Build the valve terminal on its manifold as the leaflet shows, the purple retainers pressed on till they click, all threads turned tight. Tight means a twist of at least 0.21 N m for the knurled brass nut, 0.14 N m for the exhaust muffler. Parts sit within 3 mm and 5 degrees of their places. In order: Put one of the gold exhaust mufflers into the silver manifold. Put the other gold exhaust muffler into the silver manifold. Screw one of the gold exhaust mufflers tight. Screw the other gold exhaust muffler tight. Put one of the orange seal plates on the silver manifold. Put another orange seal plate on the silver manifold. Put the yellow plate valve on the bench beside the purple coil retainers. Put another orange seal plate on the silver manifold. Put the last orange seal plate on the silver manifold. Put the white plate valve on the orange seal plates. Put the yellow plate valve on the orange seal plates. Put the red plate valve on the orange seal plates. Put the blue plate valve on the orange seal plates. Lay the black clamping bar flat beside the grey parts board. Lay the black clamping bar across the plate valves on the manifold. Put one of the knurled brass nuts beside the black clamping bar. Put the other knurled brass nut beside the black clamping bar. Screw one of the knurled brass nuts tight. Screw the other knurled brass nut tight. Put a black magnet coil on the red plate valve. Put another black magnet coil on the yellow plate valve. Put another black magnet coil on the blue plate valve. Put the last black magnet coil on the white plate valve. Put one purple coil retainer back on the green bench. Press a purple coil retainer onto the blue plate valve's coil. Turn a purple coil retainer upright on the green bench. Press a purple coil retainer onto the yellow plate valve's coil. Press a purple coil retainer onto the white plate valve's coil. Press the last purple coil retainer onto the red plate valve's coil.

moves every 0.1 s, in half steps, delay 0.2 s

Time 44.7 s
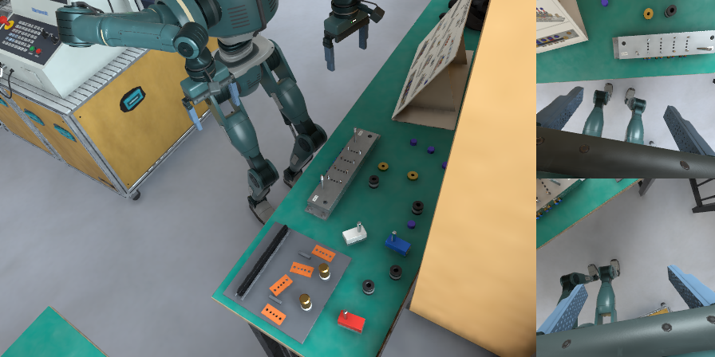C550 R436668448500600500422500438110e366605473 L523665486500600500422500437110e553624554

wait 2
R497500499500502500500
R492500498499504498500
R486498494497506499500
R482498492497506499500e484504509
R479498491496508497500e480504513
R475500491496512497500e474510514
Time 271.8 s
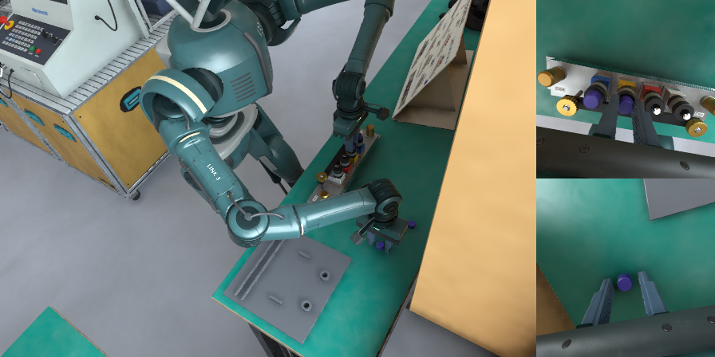C550 R529739384500600500419500559035e458671366 L521715451500600500441500419019e550626512

R502500499500500500476
hold
hold
hold
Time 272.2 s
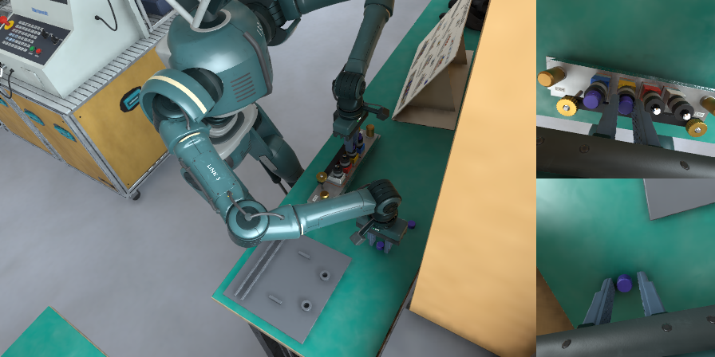C550 R529739384500600500419500559028e458671366 L521715451501600500441500419019e550626512

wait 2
L501516502
R502502499 L501510502
L500502500
L500494500
L500490500
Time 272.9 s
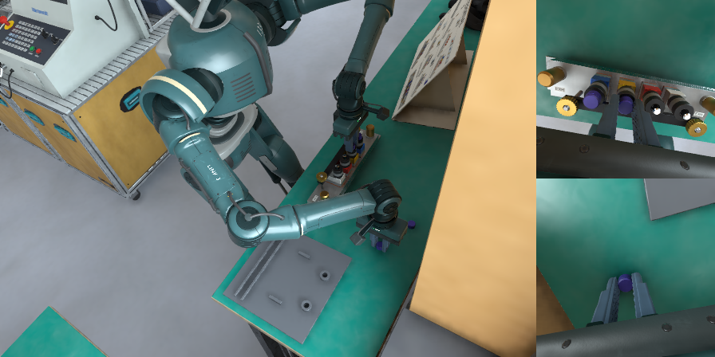C550 R530739384500600500419500559019e458671366 L521715451500600500441500419019e550626512

hold
hold
R498474501
R499442503 L500490500500500500510
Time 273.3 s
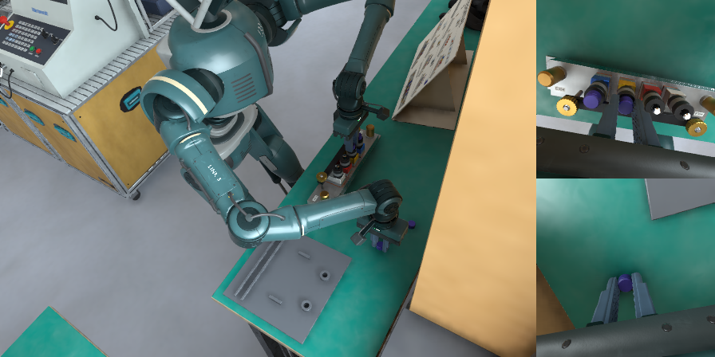C550 R530739383500600500419500559019e458671366 L521715451500600500441500419019e550626512

R498408508
R492394518
R485392535
R477402553 L501500502
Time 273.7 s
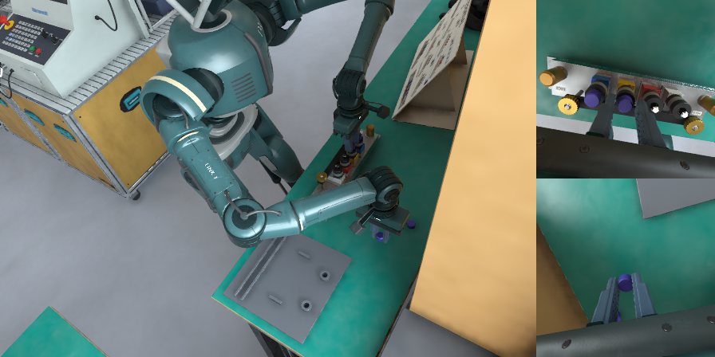C550 R529725385501600500420501559019e457667364 L521713451500600499441500419029e550626512

R466432580 L502478508
R458462600 L502454521
R453486611501498502500 L510448556
R454498613 L517460591500500500511e497472604
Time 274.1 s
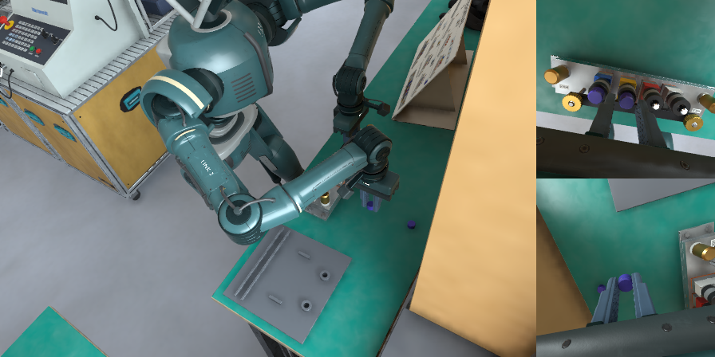C550 R524708397501600500420501559019e457660362 L521710452500600500441500419029e550625513

R454502613 L522476613e492484629
R455504611 L522486620e483500637
R459506597 L522492620e472512642
R467512579e533500528 L522494617
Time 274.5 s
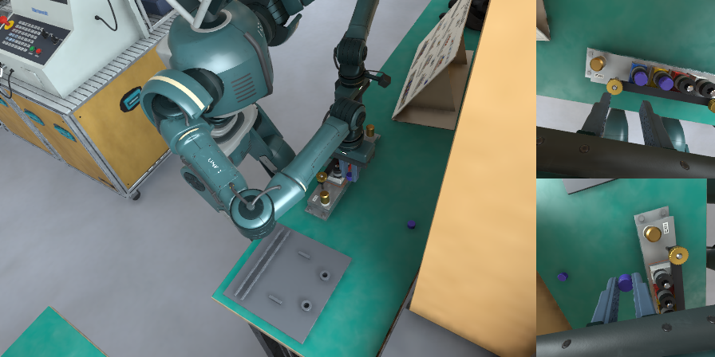C550 R514707421500600500419500559019e462662366 L525703471500600499441499419040e549619533

R482518546e523490517 L520494605
R493520517 L515494587503500501500e452550610
R498516501 L510498552
hold
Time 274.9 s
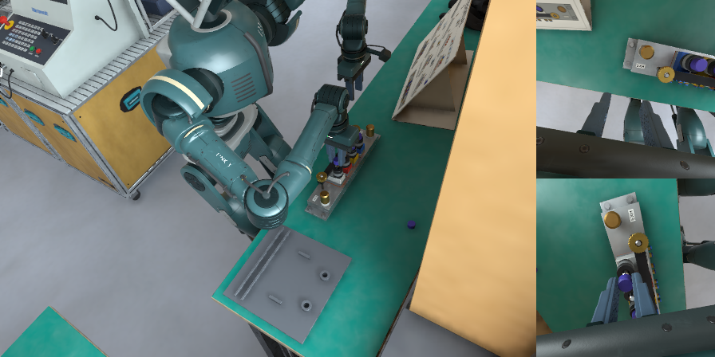C550 R509710435500600500419500559019e469663371 L529701493500600499441499419040e541624563

hold
L500500500
hold
hold
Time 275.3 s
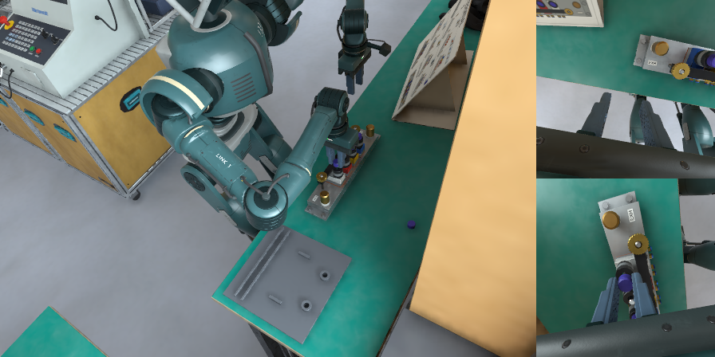C550 R509711434500600500419500559019e468663371 L530701497500600500441500419040e538629571

R502498499
hold
hold
hold
R501504502
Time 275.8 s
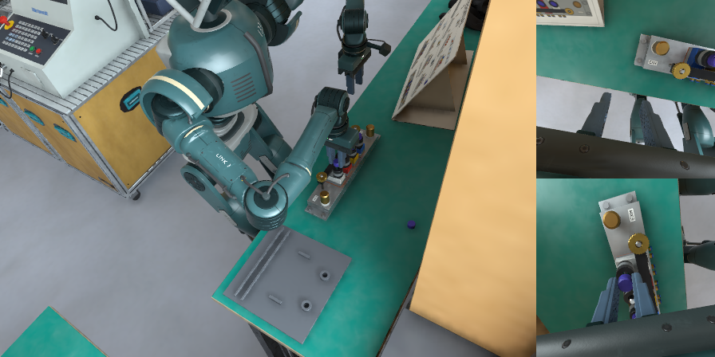C550 R509711434500600500419500559019e469663371 L530701498500600500441500419040e538629571

R501508502
R500510500
R499508498
R500508500
R500506500
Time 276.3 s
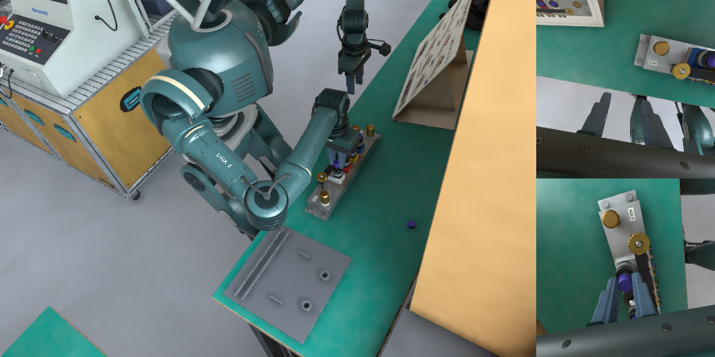C550 R509712434500600500419500559019e469664371 L530701498500600500441500419040e538629571

R500506500
R500506500
hold
hold
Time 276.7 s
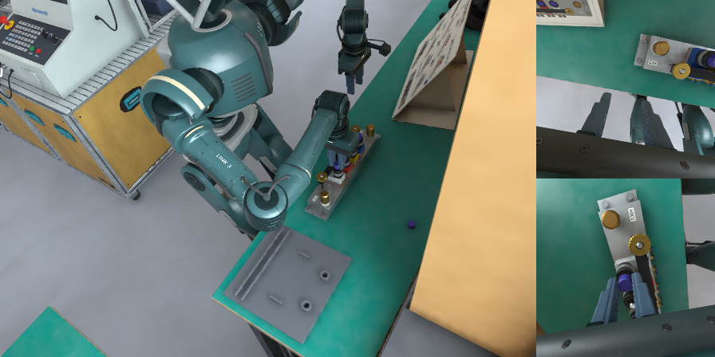C550 R509714434500600500419500559019e468664371 L530701498500600500441500419040e538629571

hold
R500504500
R500510500
R500514500
R500516500
R500522500
